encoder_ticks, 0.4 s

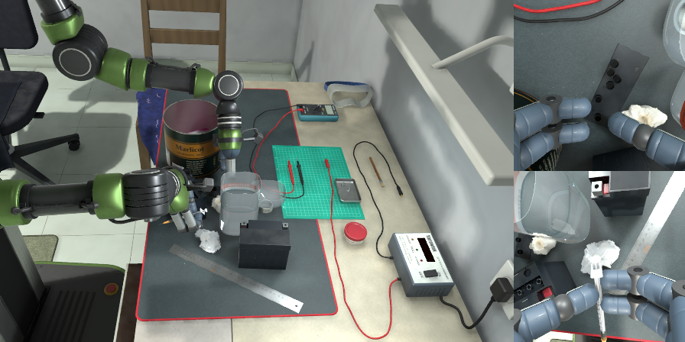R joints -7 -9 102 53 -77 78, 472 -63 129, 33 24 -91, 13 -97 -21, 0, tips 0 -9 128, 12 8 130, -12 8 130. L joints 1 10 75 41 -80 93, 535 154 56, 0 0 -100, 16 -99 0, 14, tips 0 16 129, 12 -15 131, -12 -15 131. Torso joints 724. Base. Camera 555 -709 862, 5 74 -67, 100 0 7
1970,1947,3213,2654,1177,2937,0,0,-9,128,12,8,130,-12,8,130,2058,2158,2902,2509,1134,3104,14,0,16,129,12,-15,131,-12,-15,131,724,0,0,2048

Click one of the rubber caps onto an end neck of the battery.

2009,2002,3129,2564,1199,3133,0,0,1,122,12,-1,125,-12,-2,124,2058,2158,2903,2509,1134,3105,14,0,16,129,12,-15,130,-12,-16,130,724,0,0,2048
